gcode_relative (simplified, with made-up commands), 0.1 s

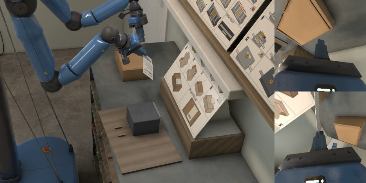R 563 -164 210, 71 31 -63, -70 27 -66, 0. L 621 99 128, 15 -34 -93, 77 63 -11, 0. Base. Camera 160 -1668 1124, 20 79 -59, 97 -22 3

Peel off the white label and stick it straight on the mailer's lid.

T1 G91 G1 X-2.8 Y11.5 Z-0.9 A0.1 B-1.1 C5.8 S0.0
